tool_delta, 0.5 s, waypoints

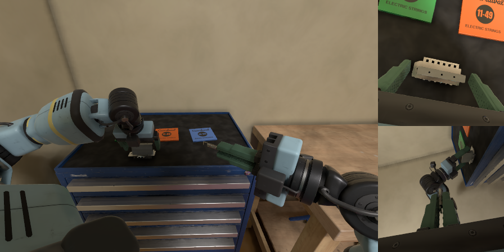R 71 197 266, -79 5 61, 4 100 -2, 7. L -167 331 473, -1 90 44, 100 0 3, 102. Camera 371, 0 46 89, 100 0 0

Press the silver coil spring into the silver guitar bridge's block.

R500500500500500500493 L498500506500500500500
